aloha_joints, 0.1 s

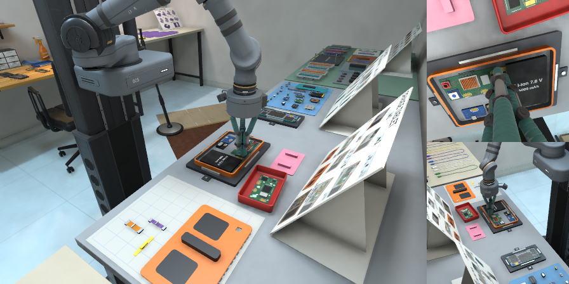R joints 58 -88 56 93 -9 35 -10, 497 66 42, 0 0 -100, 50 -87 0, 3. Torso joints 861. Base. Camera 800 -539 488, -48 71 -52, 83 55 -2
[1.015, -1.529, 0.975, 1.631, -0.158, 0.619, -0.168, 0.02, 0.861, 0.000, 0.000, 0.000]

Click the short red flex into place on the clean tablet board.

[1.012, -1.526, 0.961, 1.636, -0.161, 0.633, -0.171, 0.00, 0.861, 0.000, 0.000, 0.000]
